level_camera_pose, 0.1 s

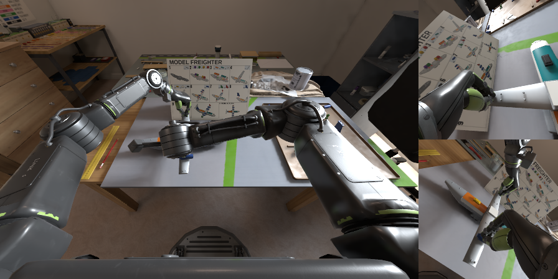R -96 427 299, 0 100 0, -11 0 99, 0, tips 15 42 124, 24 49 125, 6 50 123, -10 41 61, -21 40 55. L -119 442 550, 1 100 1, -85 1 -52, 0, tips 15 -43 124, 24 -49 125, 5 -48 124, -10 -43 56, -22 -42 51. Base. Head 0 49. Camera 534, 0 76 65, 100 0 0
R476607325500600500489500599000t500500500i500500500m500500500r500500500l500500500 L470611387501600501415501448000t500500500i500500500m500500500r500500500l500500500 B500500500 E500500

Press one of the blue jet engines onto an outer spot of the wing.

R476605325501600499489501599000t500496500i500506501m500507502r500500503l500499502 L470610388501600501415501448000t502486494i498506497m500506497
